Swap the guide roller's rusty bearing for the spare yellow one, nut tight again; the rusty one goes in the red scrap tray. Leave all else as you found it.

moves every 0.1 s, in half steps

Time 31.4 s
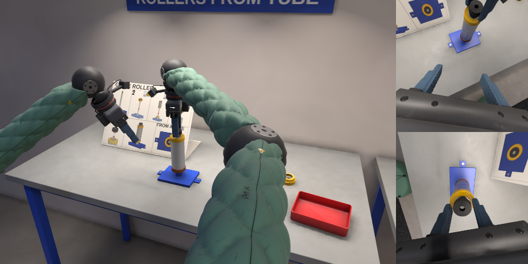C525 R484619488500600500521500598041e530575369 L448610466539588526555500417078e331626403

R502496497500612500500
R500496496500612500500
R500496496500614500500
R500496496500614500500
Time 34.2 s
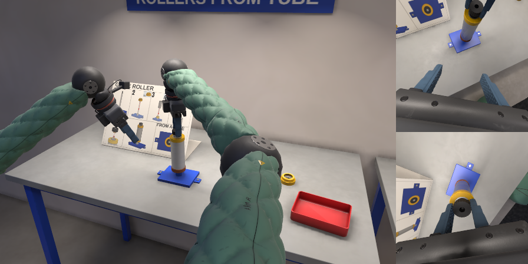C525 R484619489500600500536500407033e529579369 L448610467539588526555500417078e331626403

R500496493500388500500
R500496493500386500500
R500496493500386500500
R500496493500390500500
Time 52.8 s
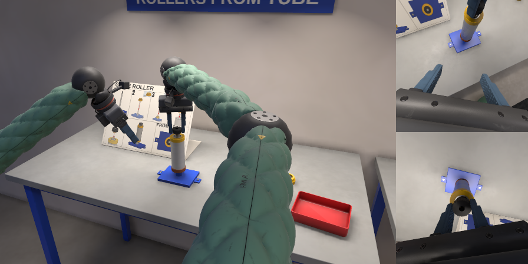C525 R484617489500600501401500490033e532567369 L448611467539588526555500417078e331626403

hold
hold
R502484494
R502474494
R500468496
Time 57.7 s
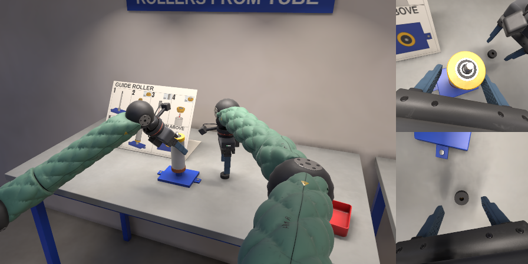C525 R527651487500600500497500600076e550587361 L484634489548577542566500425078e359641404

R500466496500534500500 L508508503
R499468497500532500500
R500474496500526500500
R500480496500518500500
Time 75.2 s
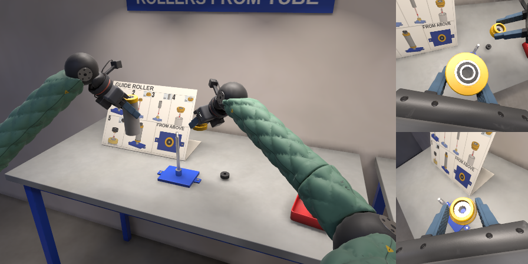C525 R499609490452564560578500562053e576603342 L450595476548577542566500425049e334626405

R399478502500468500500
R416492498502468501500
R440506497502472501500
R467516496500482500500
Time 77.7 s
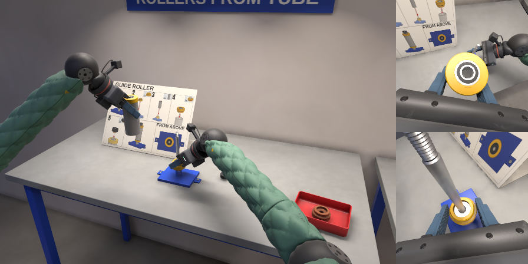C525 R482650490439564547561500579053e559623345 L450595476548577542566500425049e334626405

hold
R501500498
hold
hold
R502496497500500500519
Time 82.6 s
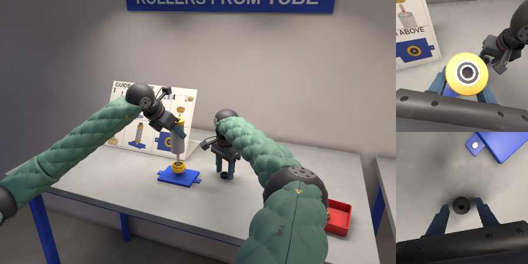C525 R527662487500600500440500580054e548592361 L485622490548577542566500425049e362637409

L500546496
L500530496
L500528496
L499526497
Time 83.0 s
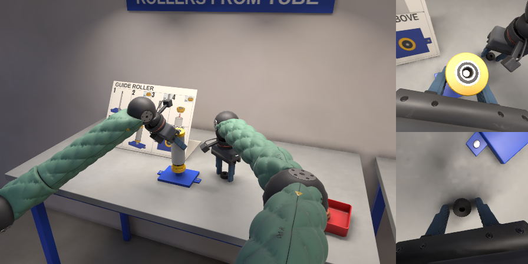C525 R527663487500600501440499580054e548593361 L485631490548577542566500425049e361641406

L499524497
L501514498
L502502497
L500496496
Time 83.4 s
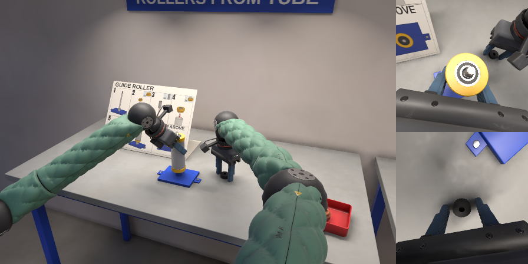C525 R527663487500600500440499580054e548593361 L485636490548577542566500425049e360642405

hold
hold
hold
R500496496500500500472 L501498498500500500529
hold
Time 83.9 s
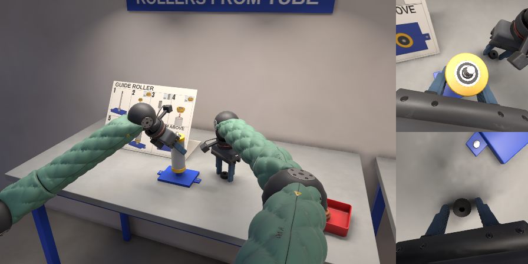C525 R527663487500600500440500580054e548593361 L485636490548577542566500425049e360642405

hold
hold
hold
hold
R500486496 L497488493
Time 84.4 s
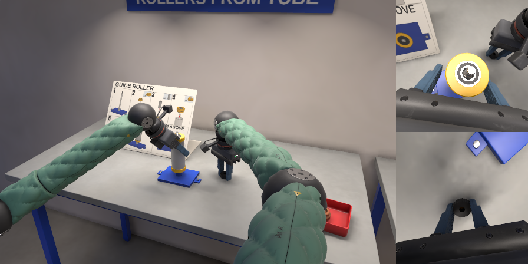C525 R527663487500600500440500580032e548593361 L485636490548577542566500425078e360642405

R498466496 L488474485
R493438496500496500500 L476458475499500502500
R486412496500486500500 L463442465498500503500
R479394496500478500500 L450432463493500507500
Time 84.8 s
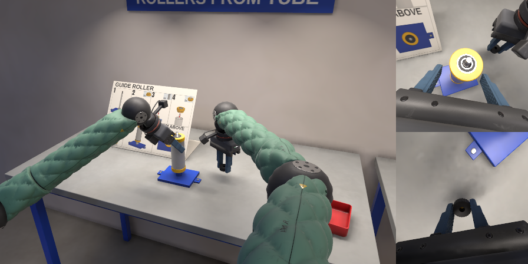C525 R525652487500600500436500577032e550587361 L480628486547577542566501425078e355640405

R466394497500472500500 L437436464487500513500
R456396498500470500500 L425440468484500518500
R444404498500468500500 L421444471484500518500e477462514
R437408498500466500500 L419446474485500516500
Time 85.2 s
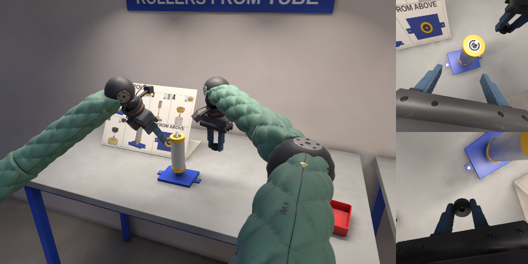C525 R516631487500600501421500561032e549576363 L465616479539586534566500425078e348631408

R428416497500466500500 L423450476486500515500
R421424497500464500500 L430454476487500516500
R418434497500462500500 L446464480490500512500e470454509
R424450496500464500500e419488526 L467474488493500507500e472454510
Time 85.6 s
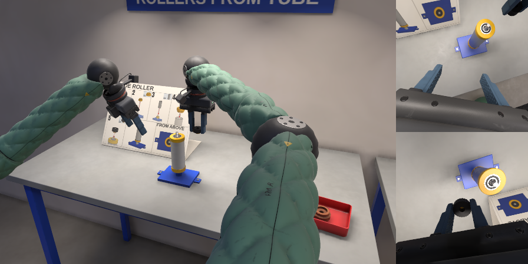C525 R500615488500600500407500538032e541568366 L451607475530592526566500425078e340622409

R428464497500462500500 L485486493e488474507
R437482498500462500500 L498494496
R453496499500464500500
R467506496500468500500
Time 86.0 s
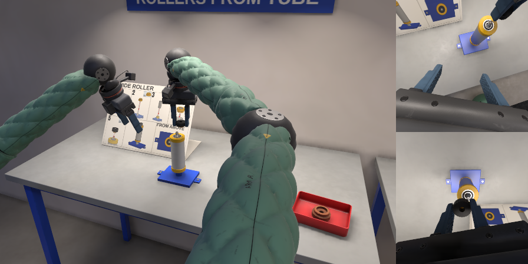C525 R486611488500600500401500511032e532566369 L449606475529593525566500425078e337618410

R483510496500476500500
R493508496502484501500
hold
R502498494500498500500
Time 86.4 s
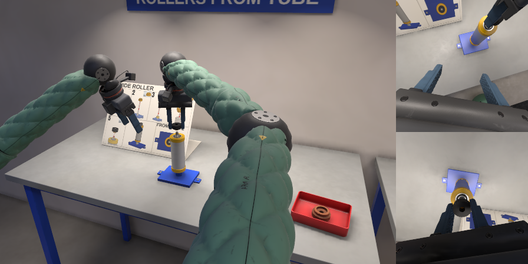C525 R484613488500600501400500498032e532567369 L449606475529593525566500425078e337618410

hold
L499496497
hold
hold
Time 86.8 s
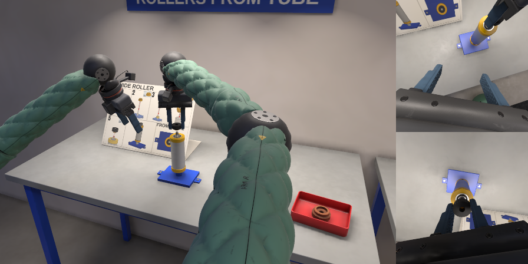C525 R484613488500600500400500498032e531567369 L448606475529593525566500425078e337618410

R502504497
R502514497
R499520497
R499520497499502502500
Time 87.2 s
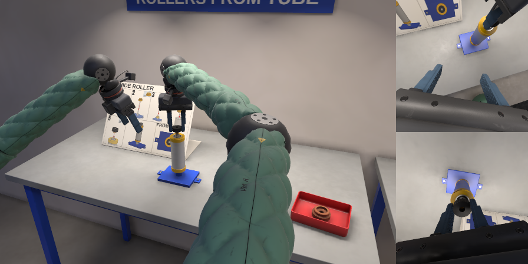C525 R484616488500600500400500498032e531569369 L449606475529593525566500425078e337618410

R502512497499536502500
R500502496502582501500
R502498497500608500500
R502498497500612500500
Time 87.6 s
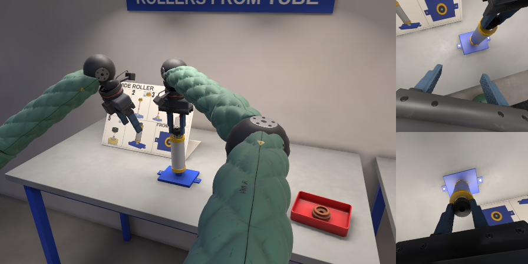C525 R483618488500600500411500546032e531570369 L448606475529593525566500425078e337618410

R502498497500612500500
R502498497500614500500
R502498497500614500500
R503498495500612500500e465514511
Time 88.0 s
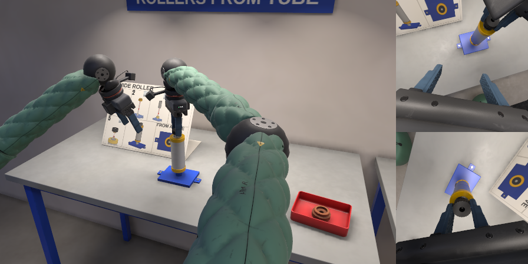C525 R483618489499600500474500596032e531571369 L449606475529593525566500425078e337618410

R503498495500614500500
R503498495500612500500
R503498495500614500500
R503498495500614500500
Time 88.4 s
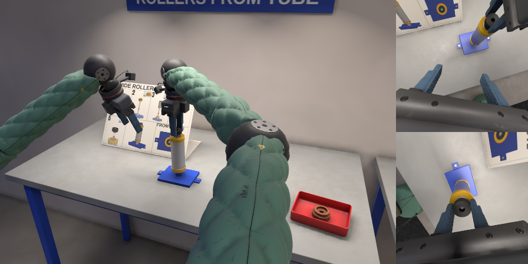C525 R483618489500600501554500584032e531572369 L449606475529593525566500425078e337618410

R503498495499614502500
R503498495499612502500e460516510
R503498495499614502500
R502498494499612502500
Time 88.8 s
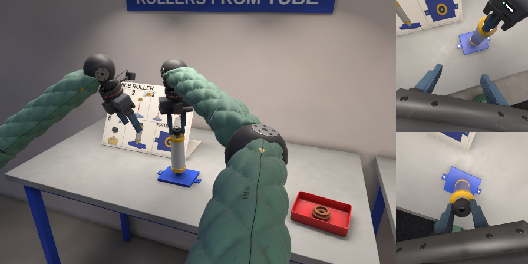C525 R484618489500600501599500516032e531574369 L449606475529593525566500425078e337617410

R502498494499612502500
R502498494499612502500
R502498494499612502500
R502498494499612502500
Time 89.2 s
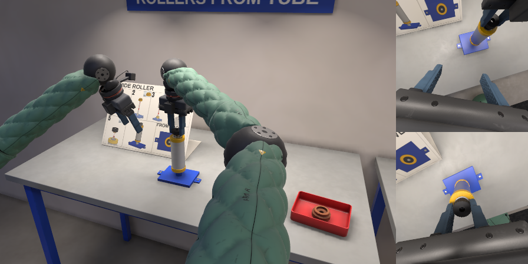C525 R484618489500600501579500439032e530575369 L449606475529593525566500425078e337618410

R502498494499614502500
R500498496499614502500
R500498496499614502500
R500498496499612502500e459514509
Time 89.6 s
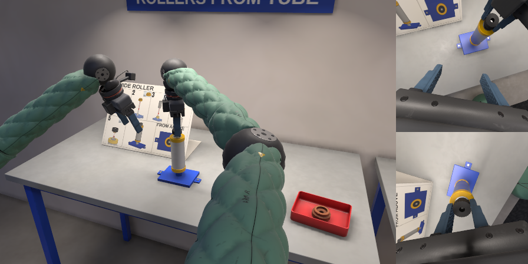C525 R484618489500600500507500400032e530576369 L449606475529593525566500425078e337618410

R500498496499612502500
R500498496499610502500
R500498496500578500500
R502498497500532500500
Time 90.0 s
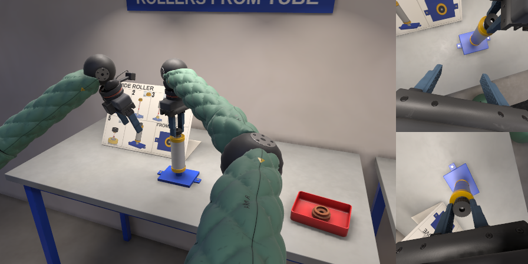C525 R484618488500600500438500421032e529578369 L449606475529593525566500425078e337618410

hold
hold
R500498496502488501510
R500498496502470501509
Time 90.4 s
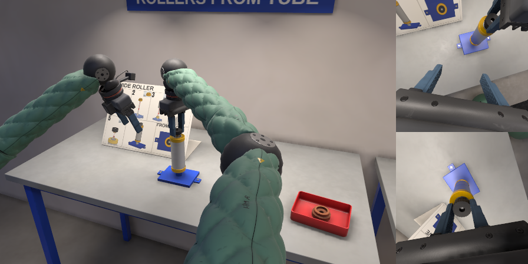C525 R484618488500600500438500421032e529579369 L449606475529593525566500425078e337618410

R502498497500436500500
R500496496500404500500
R499494494500392500500
R499494494502388501500
